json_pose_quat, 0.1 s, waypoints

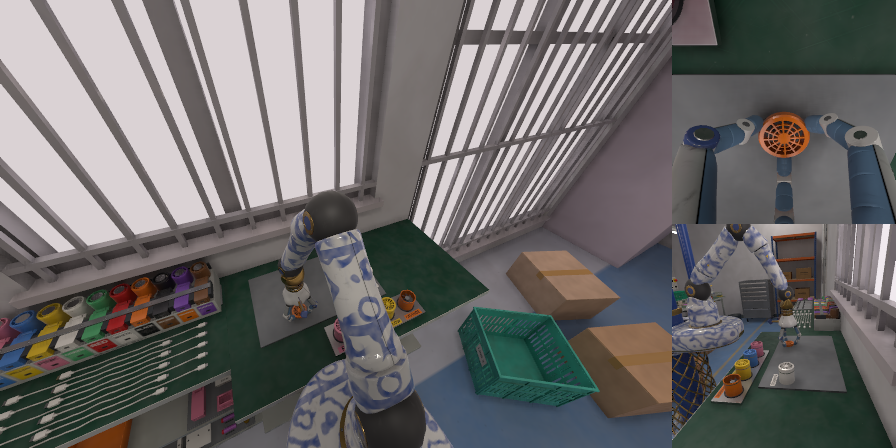R 473 56 781, 0 0 -100, 50 87 0, 50, tips 0 -33 146, 29 17 146, -28 16 146. Base. Camera 18 116 1549, 70 -32 -63, -42 -91 0
{"arm": {"position": [0.473, 0.056, 0.781], "rotation": [0.001, 0.259, 0.966, 0.001], "gripper": 0.050, "thumb": [0.000, -0.033, 0.146], "index": [0.029, 0.017, 0.146], "middle": [-0.028, 0.016, 0.146]}, "base": [0.000, 0.000, 0.000]}

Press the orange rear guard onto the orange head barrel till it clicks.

{"arm": {"position": [0.470, 0.047, 0.791], "gripper": 0.036, "thumb": [0.000, -0.021, 0.143], "index": [0.014, 0.008, 0.140], "middle": [-0.012, 0.007, 0.140]}, "base": [0.001, 0.000, 0.001]}
